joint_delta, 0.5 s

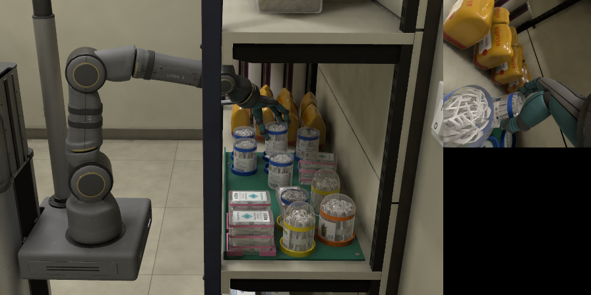R joints -14 -5 -2 107 21 28 -52, 509 133 76, 37 -11 -92, 69 70 19, 51, tips 13 8 105, 17 70 106, 3 72 105. Torso joints 399. Base. Camera 399 -1247 631, -2 92 -40, 100 2 0

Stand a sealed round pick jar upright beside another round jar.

R498504499519512482486485t499514498i500492500m500494499 B500500500
